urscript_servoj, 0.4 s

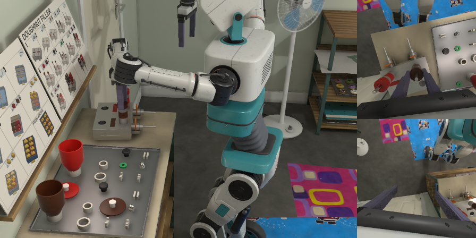R joints -13 130 25 109 -51 84 -150, 381 -336 297, 0 0 -100, 0 100 0, 128. L joints 104 23 -105 86 104 -83 73, 501 100 151, 0 0 -100, -24 97 0, 42. Torso joints 354. Base. Camera -351 1618 1128, 31 -79 -52, -93 -37 1
servoj([-0.2295, 2.2704, 0.4292, 1.8980, -0.8884, 1.4665, -2.6149]) # right
rq_move(0) # right
servoj([1.8173, 0.4092, -1.8241, 1.4963, 1.8102, -1.4413, 1.2806]) # left
rq_move(171) # left
set_torso([0.354])
set_base([0.000, 0.000, 0.0000])

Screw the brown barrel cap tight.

servoj([-0.2300, 2.2710, 0.4294, 1.8964, -0.8881, 1.4672, -2.6161]) # right
servoj([1.7835, 0.4147, -1.7750, 1.4936, 1.7744, -1.4723, 0.4549]) # left
rq_move(191) # left
set_base([0.000, 0.000, 0.0001])
